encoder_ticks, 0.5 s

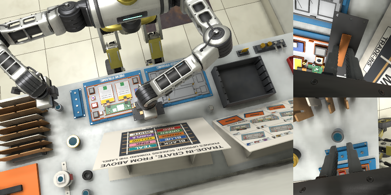R joints 107 88 -90 122 -81 104 -55, 318 -377 86, 0 0 -100, -100 1 0, 18. L joints 108 7 -106 84 -71 79 -17, 437 -24 37, 0 1 -100, 100 0 0, 15. Torso joints 231. Base. Camera 668 -67 989, -29 5 -96, 25 97 -2
3265,3051,1024,3435,1131,3233,1426,18,3273,2128,836,3009,1244,2942,1850,15,231,0,0,2048

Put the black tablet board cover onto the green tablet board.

3266,3051,1025,3434,1132,3235,1426,18,3279,2011,849,2959,1265,2936,1914,9,231,0,0,2048
